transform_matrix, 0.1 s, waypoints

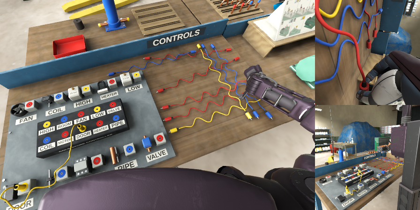R 554 -473 56, 22 -77 -60, 96 27 0, 4, tips 13 28 104, 13 51 105, 6 37 56, -8 34 50, -18 34 46. Base. Head 0 62. Camera 115 -3 606, 47 0 -88, 0 -100 0
matrix: -0.159 0.962 0.220 0.554 0.577 0.272 -0.771 -0.473 -0.801 0.004 -0.598 0.056; gripper: 0.004; thumb: 0.013 0.028 0.104; index: 0.013 0.051 0.105; middle: 0.006 0.037 0.056; ring: -0.008 0.034 0.050; little: -0.018 0.034 0.046
base: 0.000 0.000 0.000
head: -0.001 1.083

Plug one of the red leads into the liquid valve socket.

matrix: -0.159 0.963 0.219 0.551 0.577 0.270 -0.771 -0.468 -0.801 0.003 -0.598 0.065; gripper: 0.000; thumb: 0.013 0.038 0.101; index: 0.015 0.041 0.101; middle: 0.006 0.037 0.054; ring: -0.008 0.034 0.049; little: -0.018 0.034 0.044
base: 0.000 -0.001 0.000
head: 0.002 1.082
